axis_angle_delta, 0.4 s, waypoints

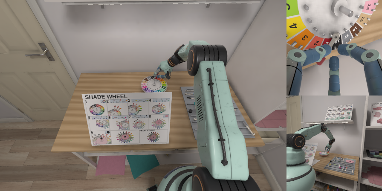R 687 -143 84, 35 41 -84, 62 57 54, 14, tips 0 -14 146, 13 8 146, -13 7 146. Base. Camera 40 185 741, 59 -20 -78, -33 -95 0

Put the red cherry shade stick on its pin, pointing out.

position: 0.6 0.5 -1.8; rotation: 0.95 -0.33 0.00 0.5; gripper: 1.4; index: 0.1 0.0 0.0
base: 0.0 0.0 0.0
